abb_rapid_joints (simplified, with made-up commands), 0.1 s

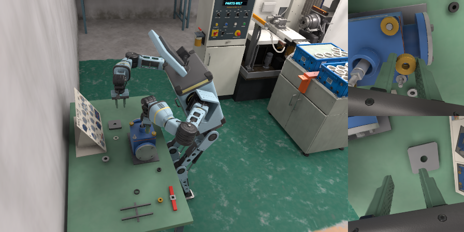R joints 121 18 -90 90 -83 92 -18, 504 -46 212, 0 1 -100, 100 -1 0, 38. L joints 133 60 -97 130 103 -91 49, 376 246 229, 1 0 -100, 36 93 0, 28. Torso joints 430. Base. Camera 649 1460 1357, -26 -73 -63, -96 28 8
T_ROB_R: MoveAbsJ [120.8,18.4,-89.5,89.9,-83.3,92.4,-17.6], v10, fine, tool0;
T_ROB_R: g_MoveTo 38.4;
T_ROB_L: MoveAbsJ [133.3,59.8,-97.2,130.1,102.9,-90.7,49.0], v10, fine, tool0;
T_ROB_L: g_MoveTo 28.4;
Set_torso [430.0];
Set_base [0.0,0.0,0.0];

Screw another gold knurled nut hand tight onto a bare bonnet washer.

T_ROB_R: MoveAbsJ [121.3,18.6,-89.3,90.1,-83.2,92.7,-17.8], v20, fine, tool0;
T_ROB_L: MoveAbsJ [137.2,50.3,-95.7,131.7,108.6,-88.8,72.7], v400, fine, tool0;
T_ROB_L: g_MoveTo 0.0;
Set_torso [427.5];
Set_base [0.1,0.0,0.0];
